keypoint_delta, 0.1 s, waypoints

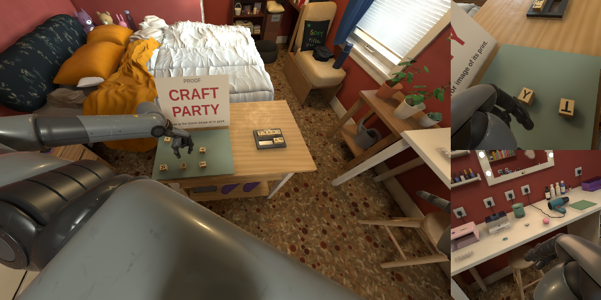R 534 371 70, 39 65 65, 83 6 -55, 96, tips 17 -13 122, 29 106 123, 6 107 125, -18 107 121. L -186 568 347, -4 90 -44, -58 -38 -72, 21, tips 17 -20 124, 26 -72 125, 6 -43 75, -13 -41 67. Base. Head 27 58. Camera 1451, 0 84 54, 100 0 0

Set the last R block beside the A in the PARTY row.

R499499500 L448502483498508512519501508t500500500i500500500m500500500r500500499 B500500500 E499500
